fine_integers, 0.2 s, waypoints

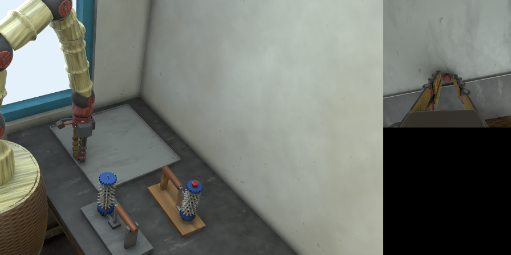R 404 143 31, -1 0 -100, -10 -99 0, 32. Base. Camera -174 -1085 1295, 53 58 -62, 81 -56 17
40382,14325,3088,31341,-1640,-186,3216,0,0,0

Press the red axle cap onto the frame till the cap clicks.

40406,14340,3099,31376,-1660,-193,16,-3,-1,-1
